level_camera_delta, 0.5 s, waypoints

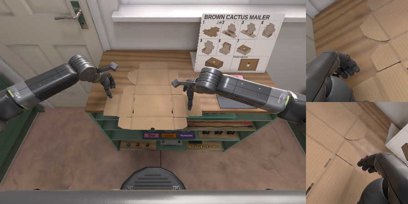R 165 548 386, 0 99 -13, 1 13 99, 96, tips 15 -12 123, 21 106 124, 4 105 125, -13 107 122, -28 105 102. L -207 552 435, 16 97 -20, 5 -22 -97, 60, tips 15 -9 125, 21 -84 125, 4 -85 125, -12 -85 122, -28 -87 109. Base. Head 0 55. Camera 1400, 0 83 55, 100 0 0

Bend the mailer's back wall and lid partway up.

R385513476510500499500t500500500i500499500m500501500r500501499l500500501 L501483522486477461501t500500500i500499500m500500500r500500500l500499500 B500500500
